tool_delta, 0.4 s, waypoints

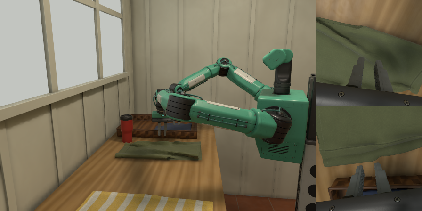R 106 440 1529, 0 100 0, -100 0 0, 20. L 15 441 1329, -3 100 5, -100 -3 -1, 20. Base. Camera 585, 0 21 98, 100 1 0

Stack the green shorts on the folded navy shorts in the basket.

R514546500500500518500 L522483499504505519500 B500500500
